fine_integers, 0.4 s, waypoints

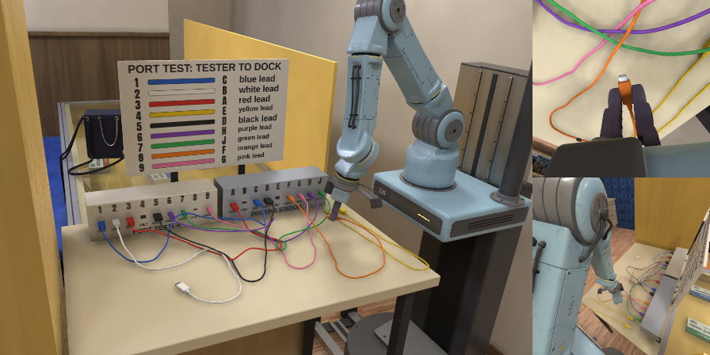R 436 72 65, 15 -14 -98, -68 -73 0, 12. Base. Camera 1057 973 599, -39 -84 -38, -91 41 5
43588,7197,6507,28411,-11226,3006,1188,0,0,0

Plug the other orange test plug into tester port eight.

50019,6896,10341,27305,-13406,2874,0,-1,-1,1
